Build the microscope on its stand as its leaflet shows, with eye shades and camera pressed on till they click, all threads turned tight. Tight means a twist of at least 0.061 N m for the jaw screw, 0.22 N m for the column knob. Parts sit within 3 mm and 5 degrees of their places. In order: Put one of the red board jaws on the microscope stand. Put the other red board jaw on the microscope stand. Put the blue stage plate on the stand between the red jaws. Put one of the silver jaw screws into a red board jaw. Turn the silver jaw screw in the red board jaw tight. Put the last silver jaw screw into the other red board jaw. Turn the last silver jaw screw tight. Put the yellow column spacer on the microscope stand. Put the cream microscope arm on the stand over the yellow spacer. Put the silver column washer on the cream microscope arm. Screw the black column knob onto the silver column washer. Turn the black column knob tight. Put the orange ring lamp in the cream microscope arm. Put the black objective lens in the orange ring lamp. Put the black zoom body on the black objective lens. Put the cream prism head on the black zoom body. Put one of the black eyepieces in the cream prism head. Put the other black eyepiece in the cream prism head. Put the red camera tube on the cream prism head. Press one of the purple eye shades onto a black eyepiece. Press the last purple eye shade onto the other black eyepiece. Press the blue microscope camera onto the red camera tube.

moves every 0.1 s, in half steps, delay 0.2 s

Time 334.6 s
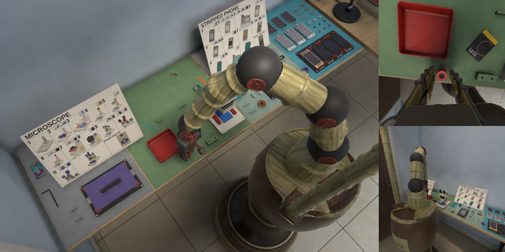C562 R507812379500600501569500572041e550646368

hold
R503496500500500500460
hold
hold
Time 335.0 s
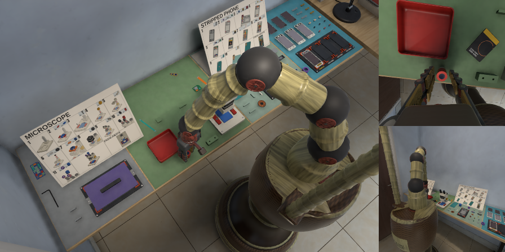C562 R507812378500600501569500572041e549646368

hold
hold
hold
hold
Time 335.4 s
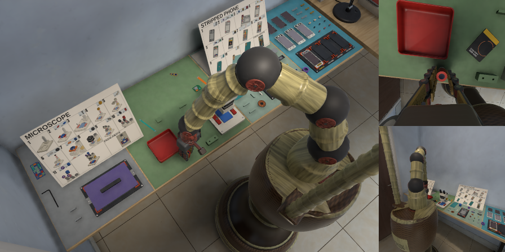C562 R507812378500600501569500572027e549646368

hold
hold
hold
R503472500
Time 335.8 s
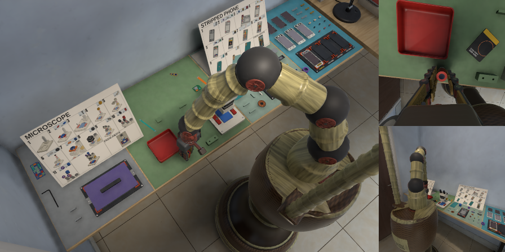C562 R507812378500600501569500572026e549646368

R504444502500502500500
R506410503500504500500
R510390507500506500500
R511380514500512500500
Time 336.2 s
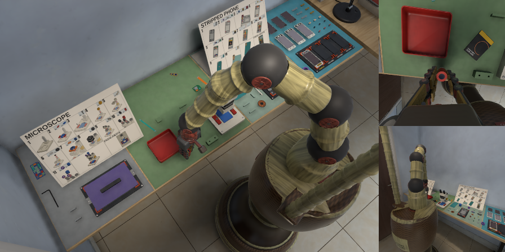C562 R507803379499600501570500571026e556639367

R518380522499520499500
R522384532499528499500
R529388542500534497500
R538396552500544497500
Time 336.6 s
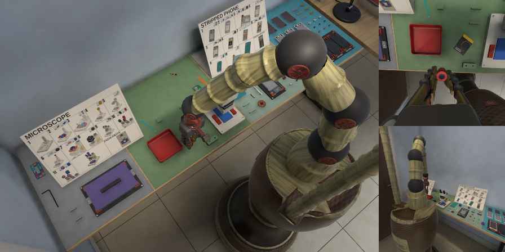C562 R510779383499600500578501562026e573626365

R545404562501552499500
R552414572500562500500
R559424579500568500500
R563438586500572497500
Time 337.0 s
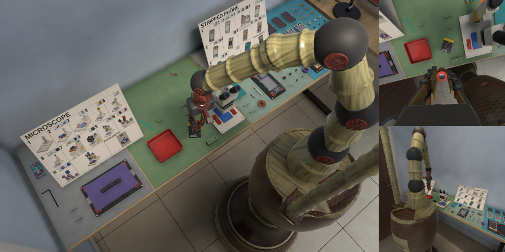C562 R519759395499600500595501531026e590618364

R564448591500576497500
R564458593500578497500
R567464594501580499500
R570476594503582497500
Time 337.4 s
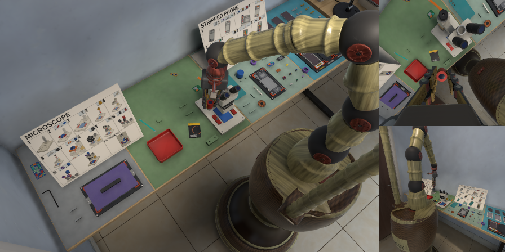C562 R531748413499600499598501479026e600615366

R567488594503580497500
R562520585501572499500
R552548572501560499500
R534558545501538499500
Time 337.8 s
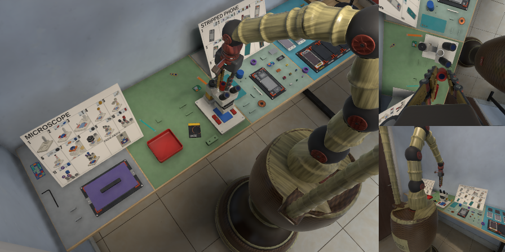C562 R544747432500600500573500431026e603615371

R517548520501516499500
R506528503
R503510497
hold
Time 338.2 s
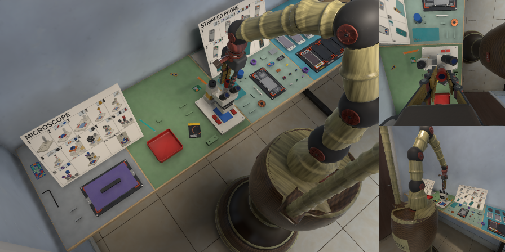C562 R548757438500600500560499420026e599618377

R503496500500502500500
hold
hold
hold
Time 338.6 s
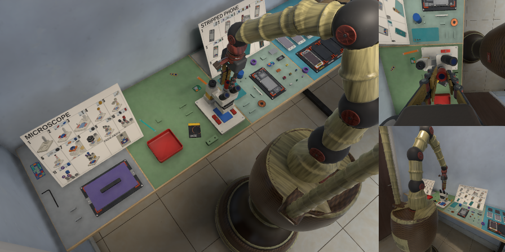C562 R548757438501600500559500420026e599618377

hold
R503502500
R501508501501498501500
R501508501
R501504501
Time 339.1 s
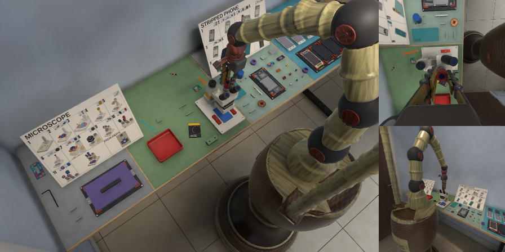C562 R548758438501600500559500420026e599618378

R503504500
R504506499
hold
hold
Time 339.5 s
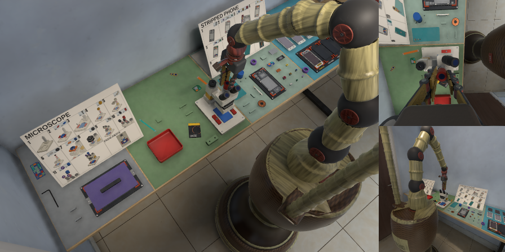C562 R548760438500600501560500420026e598619379

hold
R501506499
R501514499
R501516499
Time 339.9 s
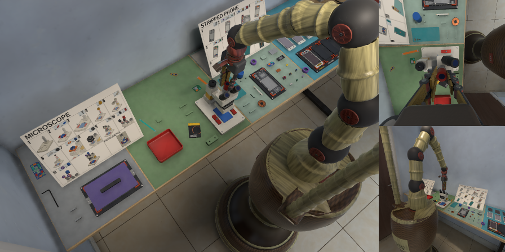C562 R548760438500600501560500420026e598619379

R503510500
hold
hold
R503500500500500500511
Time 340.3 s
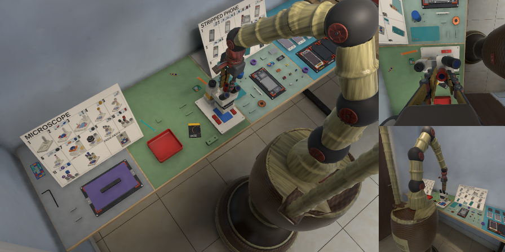C562 R548763438500600501560500420026e597620380

hold
hold
hold
hold
